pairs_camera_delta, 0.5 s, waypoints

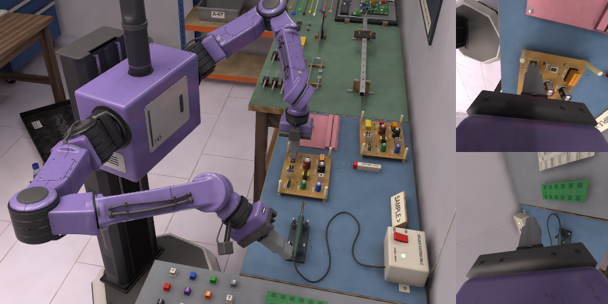R 123 210 1041, 75 61 24, -62 53 58, 0. L 203 4 1507, 2 80 60, 97 13 -19, 0. Base. Camera 1748, -1 -80 -60

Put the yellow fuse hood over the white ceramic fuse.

R: position x=+1 y=+0 z=+0 rotation rx=+0.0 ry=+0.1 rz=+0.1 | L: position x=+3 y=-37 z=-11 rotation rx=+0.0 ry=+0.0 rz=+0.2 | base forward=+0 left=+0 turn_left=+0.0
